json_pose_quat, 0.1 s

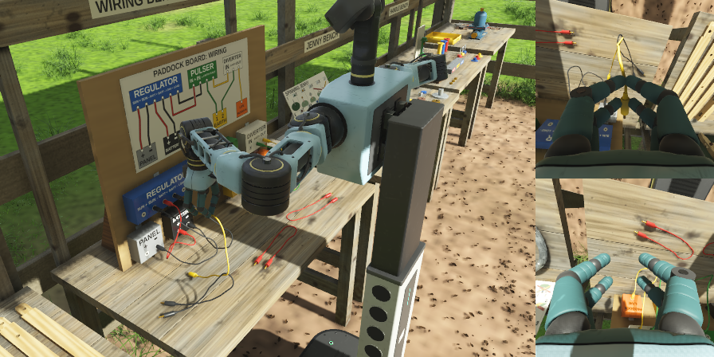R 297 -402 238, 6 2 -100, -18 98 1, 36, tips 19 -26 131, 19 26 131, -19 26 131, -19 -26 131. L 296 387 338, 2 1 -100, -16 99 1, 0, tips 19 8 129, 19 -6 129, -19 -11 131, -19 12 130. Base. Camera -411 1101 992, 50 -71 -49, -82 -57 -2
{"right": {"position": [0.297, -0.402, 0.238], "rotation": [0.033, -0.089, 0.996, 0.006], "gripper": 0.036, "thumb": [0.019, -0.026, 0.131], "index": [0.019, 0.026, 0.131], "middle": [-0.019, 0.026, 0.131], "ring": [-0.019, -0.026, 0.131]}, "left": {"position": [0.296, 0.387, 0.338], "rotation": [0.009, -0.081, 0.997, 0.005], "gripper": 0.000, "thumb": [0.019, 0.008, 0.129], "index": [0.019, -0.006, 0.129], "middle": [-0.019, -0.011, 0.131], "ring": [-0.019, 0.012, 0.130]}, "base": [0.000, 0.000, 0.000]}

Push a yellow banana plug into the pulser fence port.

{"left": {"position": [0.291, 0.385, 0.418], "rotation": [0.004, -0.063, 0.998, 0.004], "thumb": [0.019, -0.007, 0.121], "index": [0.019, 0.017, 0.116], "middle": [-0.019, 0.017, 0.115], "ring": [-0.019, -0.016, 0.115]}}
